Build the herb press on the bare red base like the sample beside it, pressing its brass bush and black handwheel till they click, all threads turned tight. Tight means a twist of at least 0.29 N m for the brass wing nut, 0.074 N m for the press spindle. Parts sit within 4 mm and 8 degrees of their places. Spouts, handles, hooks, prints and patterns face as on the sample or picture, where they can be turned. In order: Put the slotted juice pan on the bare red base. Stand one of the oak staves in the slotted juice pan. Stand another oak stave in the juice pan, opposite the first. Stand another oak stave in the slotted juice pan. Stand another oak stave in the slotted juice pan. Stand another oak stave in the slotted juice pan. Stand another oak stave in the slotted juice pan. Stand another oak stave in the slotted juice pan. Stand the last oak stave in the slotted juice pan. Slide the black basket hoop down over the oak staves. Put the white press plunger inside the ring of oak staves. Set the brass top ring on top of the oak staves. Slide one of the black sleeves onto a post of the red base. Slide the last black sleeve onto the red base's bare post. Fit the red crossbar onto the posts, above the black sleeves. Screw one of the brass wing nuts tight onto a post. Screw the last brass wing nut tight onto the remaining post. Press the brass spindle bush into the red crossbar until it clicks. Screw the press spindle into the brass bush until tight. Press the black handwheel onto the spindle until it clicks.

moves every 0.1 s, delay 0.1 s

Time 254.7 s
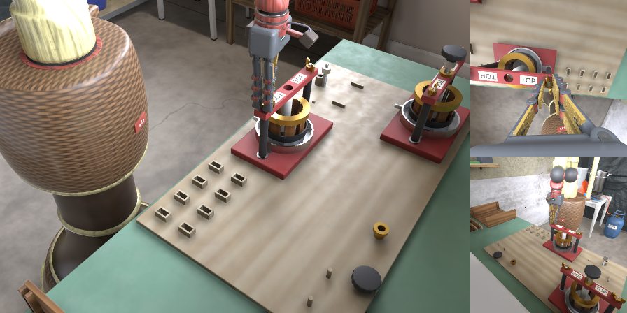C543 R515643443499600500453499412017e448496463

R498499499500524500500
R498499499500545500500
R498499499499555500500
R498499499499557500500
R498499499499558500500
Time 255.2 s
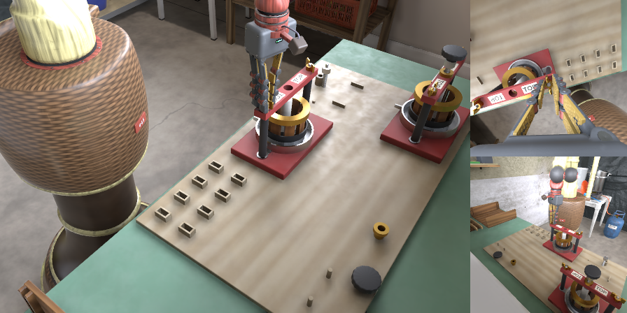C543 R515643443499600500415499448017e448496463

R498499499500558500500
R498499499500557500500
R499499499499558500500
R499499499499558500500
R499499499499558500500
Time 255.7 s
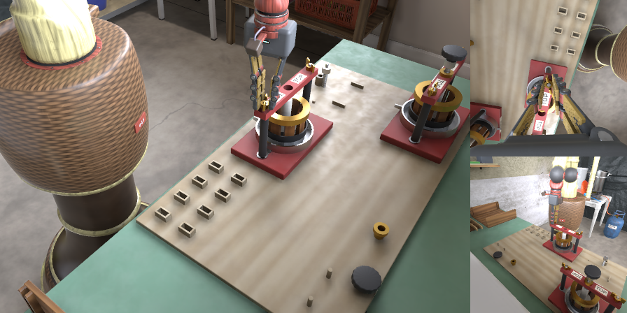C543 R515643443499600500412500548017e447496463

R499499499500557500500
R499499499500557500500
R499499499499558500500
R499499499499558500500
R499499499499558500500
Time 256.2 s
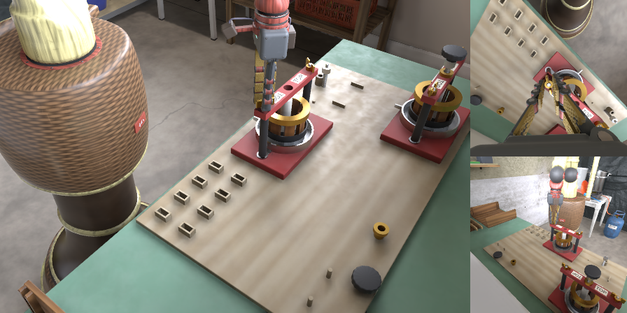C543 R515643443499600500497500600017e448496462

R499499499499558500500
R499499499499558500500
R499499499499557500500
R499499499499557500500
R499499499498558500500
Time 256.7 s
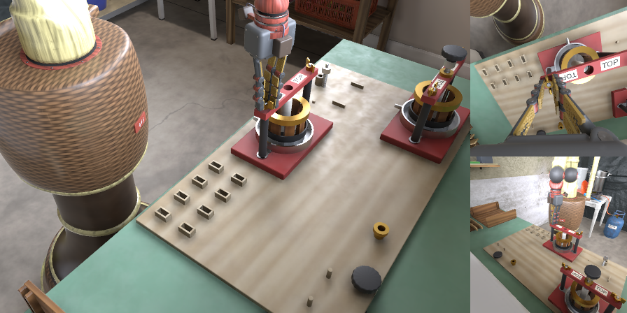C543 R515643443499600501585500552017e448497462

R499499499498558500500
R499499498499558500500
R499499498500557500500
R499499498499557500500
R499499498499558500500
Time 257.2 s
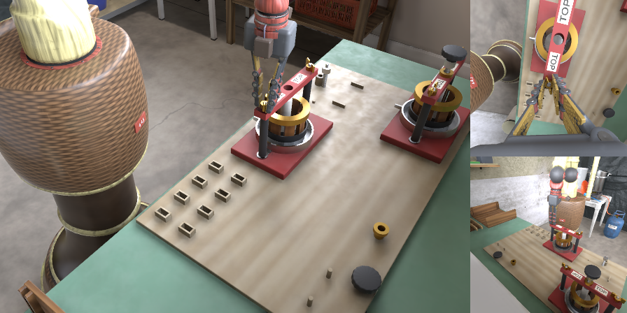C543 R515643443499600501588501453017e448497462

R499499498499558500500
R499499498499558500500
R499499498498554500533
R499499499499534500500
R498499499499513500500
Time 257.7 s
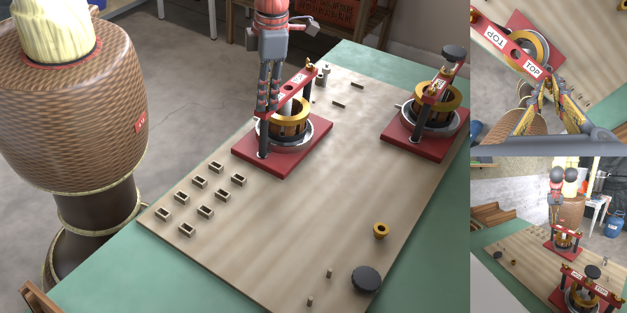C543 R515643443499600501505501400017e448497462

hold
hold
R499498500
hold
hold
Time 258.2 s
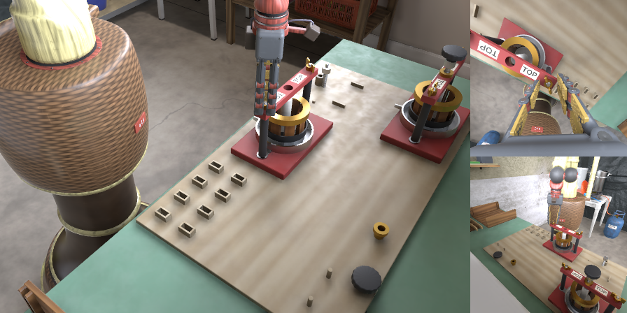C543 R515644443499600500493500400045e448496463

R499498499
hold
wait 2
R499499500500478500500
R499499500501457500500
R499498499501447500500
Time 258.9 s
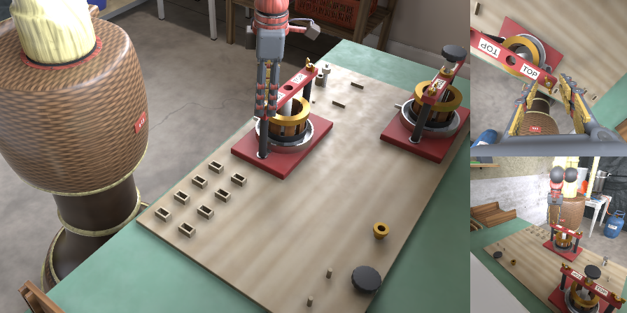C543 R515643443499600500505500400051e448496463

R498498499501447500500
R498498499501446500500
R498499499501446500500
R499499499501446499500
R499499500500447499500
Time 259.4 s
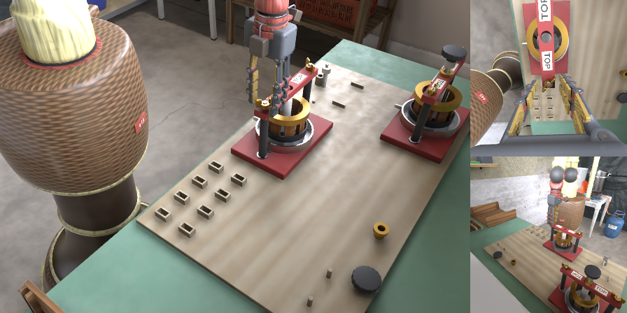C543 R515643443499600500585501447050e448496462

R499498500500447500500
R499498500500446500500
R499498499501446500500
R499499499501446500500
R499498499501446500500
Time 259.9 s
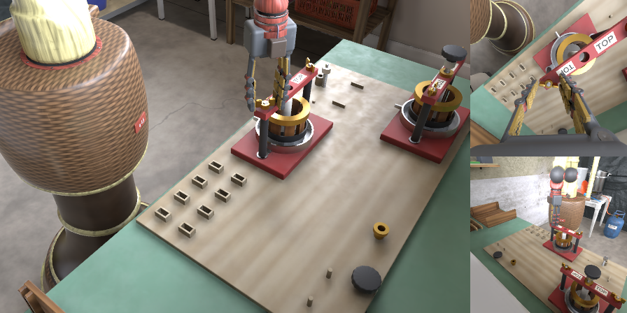C543 R515643443500600500591500541050e448496463

R499499499500447500500
R499498499500447500500
R498499500500446500464
R499498499501446500500
R499499499501449500500
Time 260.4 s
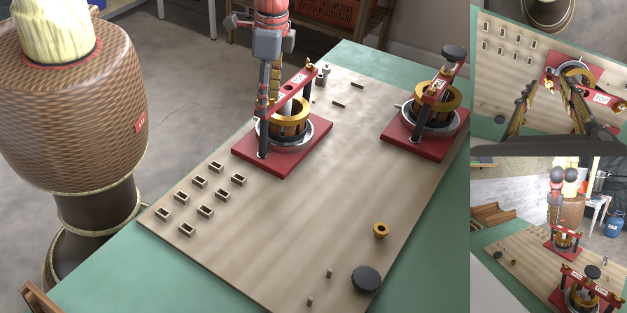C543 R515643443499600500517500599050e448496463

R499498499500463500500
R499499500500478500500
R499498500500490500500
hold
hold
